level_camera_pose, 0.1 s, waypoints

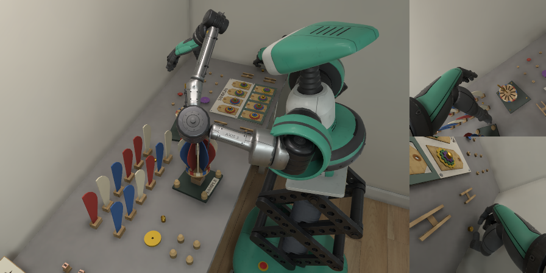R 318 953 1595, 4 94 33, -99 0 13, 10, tips 18 29 106, 17 65 108, 7 43 75, -10 40 66, -21 39 59. L -56 632 1046, 0 100 0, 93 0 -37, 96, tips 15 12 123, 21 -106 124, 4 -106 125, -13 -107 122, -28 -104 102. Base. Camera 975, 0 68 74, 100 0 0
R579738649504594533401500513010t500500500i500500500m500500500r500500500l500500500 L486658511500600500593500463096t500500500i500500500m500500500r500500500l500500500 B500500500

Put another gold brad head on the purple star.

R579741649504595532401500513010t500501500l501500499 B500501500
